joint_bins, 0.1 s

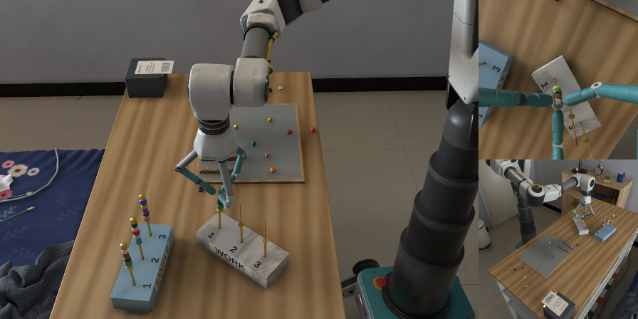R joints 69 15 -84 94 70 -92 -87, 549 57 927, 0 0 -100, -97 26 0, 16, tips 0 -14 168, 13 7 167, -12 7 167. Torso joints 460. Base. Camera 552 836 1729, -4 -75 -66, -100 9 -4

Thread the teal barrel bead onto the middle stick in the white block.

128 128 128 128 128 128 128 34 128 128 128 128 128 128 128 128 128 128 128 128 128
